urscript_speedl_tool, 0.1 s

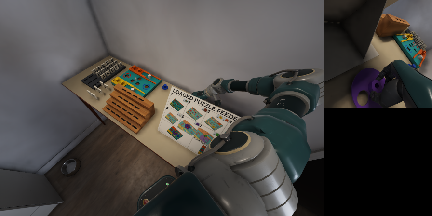R 219 653 474, 1 100 1, -99 1 13, 13, tips 15 28 124, 16 68 126, 6 44 66, -10 41 58, -21 40 53. Base. Head -34 54. Camera 691, 0 82 58, 100 0 0

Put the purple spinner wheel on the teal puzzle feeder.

speedl(in_tool([-0.088, 0.152, -0.113, -0.09, 0.01, 0.01]), a=5)
rq_move(255)
set_thumb([0.000, 0.000, 0.000])
set_index([0.000, 0.000, 0.000])
set_middle([0.000, 0.000, 0.000])
set_ring([0.000, 0.000, 0.000])
set_little([0.000, 0.000, 0.000])
set_base([0.000, 0.000, 0.00])
set_head([0.00, 0.00])
